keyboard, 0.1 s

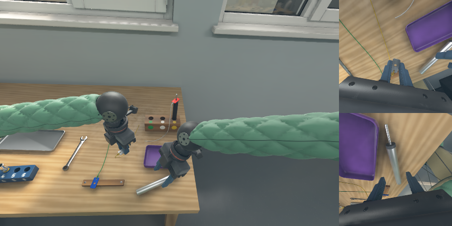R -1 547 259, -41 90 -17, 47 5 -88, 56. L -147 505 340, 1 100 1, 75 0 -66, 20. Camera 605, 3 68 73, 100 -5 0

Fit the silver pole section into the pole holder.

R> f1 s1 k1 e1 L> x19
